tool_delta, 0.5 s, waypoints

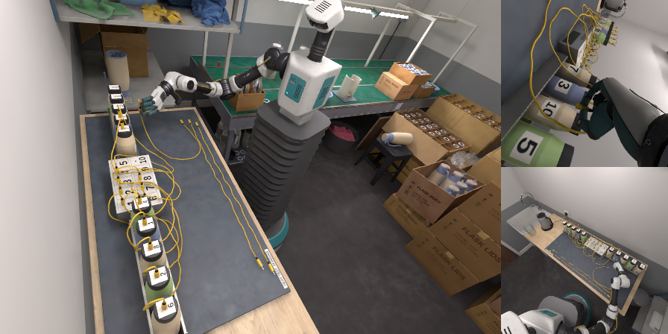R -352 687 963, -86 37 -36, 39 0 -92, 0, tips 18 35 107, 20 56 108, 7 45 63, -10 43 56, -22 42 51. Base. Camera 870, 15 68 71, 98 -21 0

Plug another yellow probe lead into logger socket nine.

R500501500500500500499t500505498i501493496m500500500r500500500l501499501 B500500500
